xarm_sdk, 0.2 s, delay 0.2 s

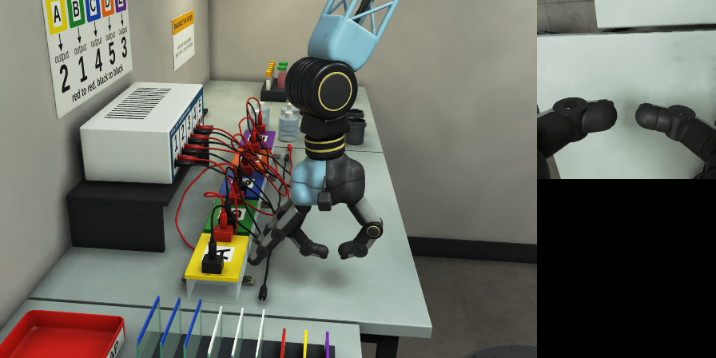R 451 484 84, -13 -3 -99, 96 25 -14, 15, tips 0 -20 158, 30 124 157, 0 18 160, -30 124 157. Base. Camera 215 1235 550, 39 -83 -39, -90 -44 2
arm.set_servo_cartesian([451.1, 483.6, 84.3, -172.2, -0.1, 104.7])
arm.set_gripper_position(84)
arm.move_thumb(0.0, -20.4, 158.0)
arm.move_index(30.3, 124.4, 157.3)
arm.move_middle(0.0, 17.9, 159.8)
arm.move_ring(-30.3, 124.4, 157.1)
base.move(0.0, 0.0, 0.0)

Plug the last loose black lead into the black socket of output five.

arm.set_servo_cartesian([454.2, 472.3, 30.5, -172.2, -0.1, 104.7])
arm.move_thumb(0.0, -20.0, 158.0)
arm.move_index(30.3, 125.1, 156.7)
arm.move_middle(0.0, 18.6, 159.5)
arm.move_ring(-30.3, 124.4, 157.2)
